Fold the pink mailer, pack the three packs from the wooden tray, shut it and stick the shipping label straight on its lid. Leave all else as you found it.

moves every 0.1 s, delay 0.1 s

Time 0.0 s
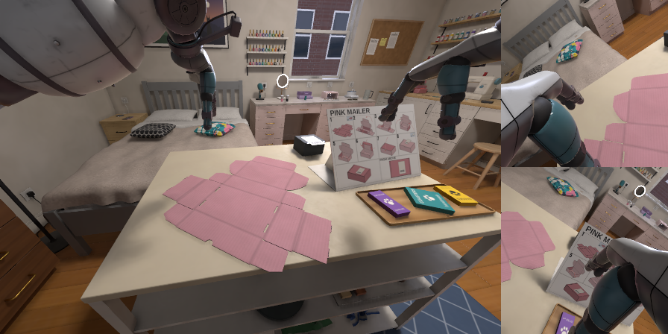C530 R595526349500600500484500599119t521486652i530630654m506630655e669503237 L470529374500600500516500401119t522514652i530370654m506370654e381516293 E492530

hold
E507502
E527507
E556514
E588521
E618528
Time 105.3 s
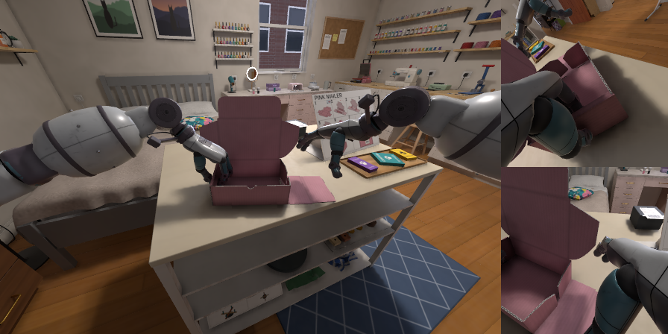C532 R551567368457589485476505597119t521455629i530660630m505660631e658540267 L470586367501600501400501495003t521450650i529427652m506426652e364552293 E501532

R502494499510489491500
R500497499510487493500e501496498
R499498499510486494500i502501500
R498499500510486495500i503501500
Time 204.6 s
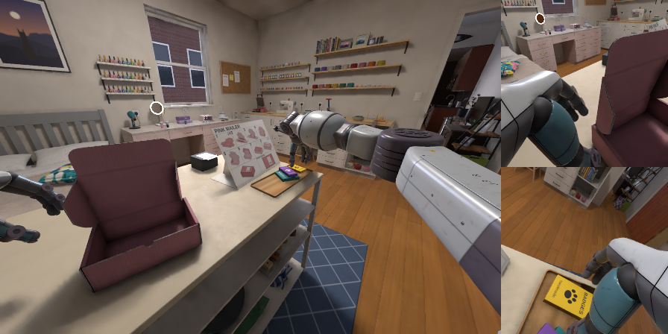C523 R567585471500600499579501562082t521507653i530609655m506609655e594533349 L389559322544586526532512406062t522484653i530401655m506401654e346543174 E472523

R500500500
hold
R500502500t500502500i500498500m500498500
R501510500t500506500i500495500m500495500
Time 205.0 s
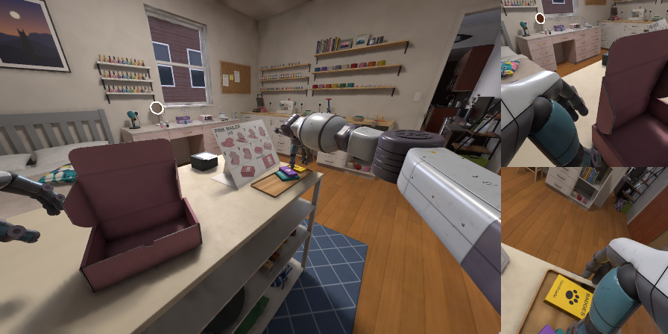C523 R567586471500600500578500562082t521506653i530609655m506609655e595533348 L389559322544586526532512406062t522484653i530401655m506401654e346543174 E472523

R501517500500499500500t500509500i500491500m500491500
R501517500t500511500i500489500m500490500
R501513500t500512500i500489500m500489500
R502514501t500512500i500490500m500489500
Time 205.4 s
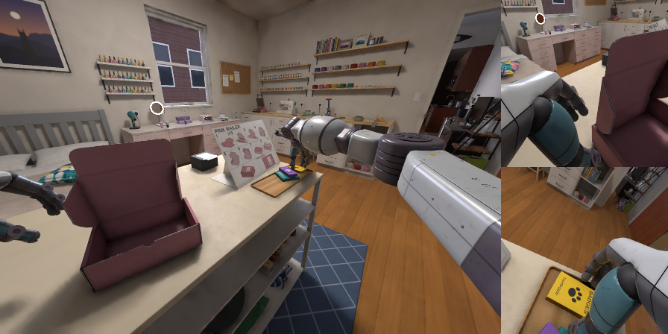C523 R567589471499600500578501563069t522511653i530600655m506601655e596535349 L389559322544586526532512406062t522484653i530401655m506401654e346543175 E472523

Rt500511500i500495500m500495500
Rt500512500i500496500m500496500
Rt500506500m500499500
Rt501512499i499493499m500497499
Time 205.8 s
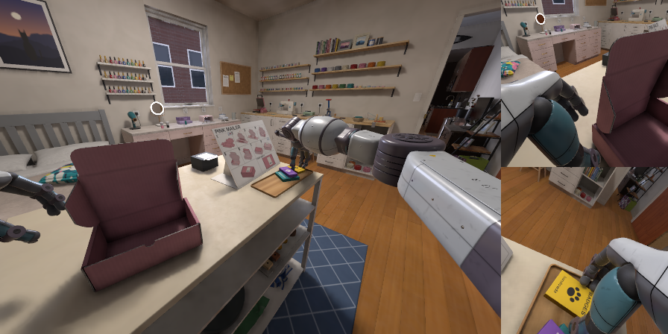C523 R567589471497600499577503563057t521515653i530592655m506592655e596535349 L389559322544586526532512406062t522484653i530401655m506401654e346543175 E472523

Rt501520498i499489498m500494498
Rt501522498i500489498
Rt501522497m500496499
Rt501514498i500495499m500495500
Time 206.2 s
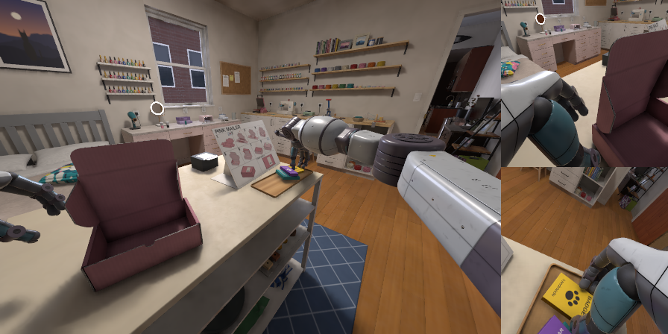C523 R567590471498600499577503563039t521524653i529581653m506586653e596535349 L389559322544586526532512406062t522484653i530401655m506401654e346543175 E472523

Rt500502501i500512503m500505502
Rt501502501i500513503
R504509502500500499500t501502501i500515503
R505506501i500506500
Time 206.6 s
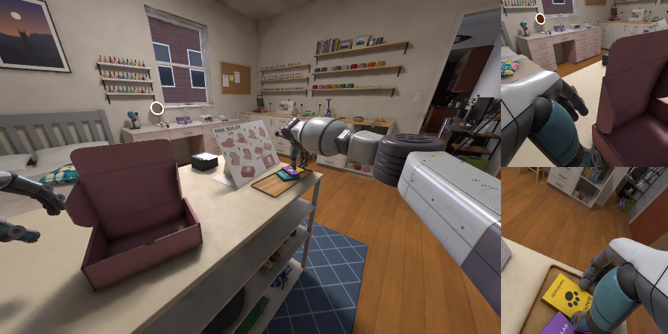C523 R567590471499600500578501563043t521524653i530588655m506588654e596535349 L389559322544586526532512406062t522484653i530401655m506401654e346543175 E472523

R507506499t501504500i500498499
R508506498i500496499
R510506497
R510506497t498506500
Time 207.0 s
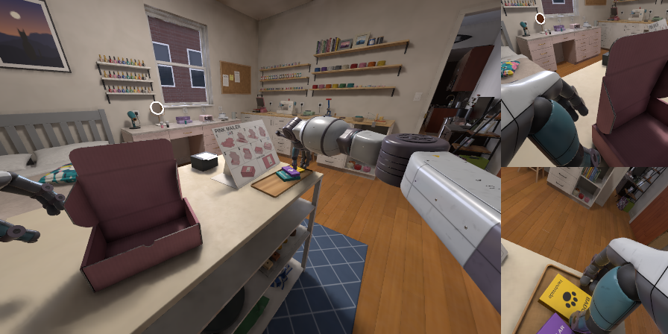C523 R568590470499600500578501563048t523523654i530593655m506590655e598535348 L389559322544586526532512406062t522484653i530401655m506401654e346543174 E472523

R510506498t497505499i500499500
R509506498
R506505499t496504499
R503503500
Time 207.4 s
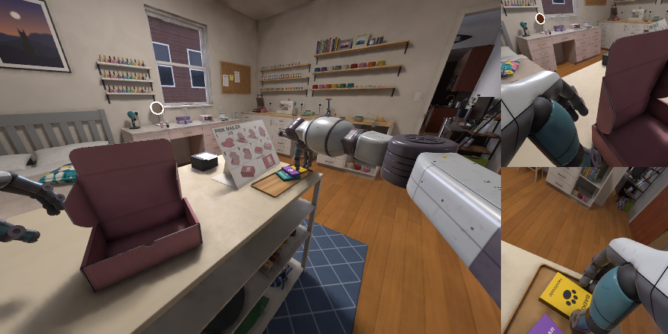C523 R572590469499600500578501563043t523527653i530590655m506590655e601535347 L389559322544586526532512406062t522484653i530401655m506401654e346543174 E472523

R501495501
R499488500t498501500
R498489500t499499500
Rt501497500
